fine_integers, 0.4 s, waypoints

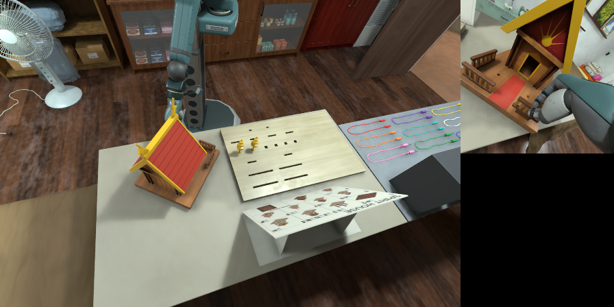R -48 -661 884, 10 -2 -99, -33 -95 -1, 0, tips 15 38 124, 16 56 126, 7 45 63. Base. Camera 155 -1214 1588, 3 55 -84, 99 7 8
-4768,-66107,88443,30879,-5176,1639,0,1492,3757,12421,1602,5580,12559,654,4467,6258,0,0,0

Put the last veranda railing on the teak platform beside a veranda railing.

-4725,-66079,87184,30881,-5205,1598,0,1584,4701,12121,1748,4669,12201,652,4463,6238,-7,0,-1
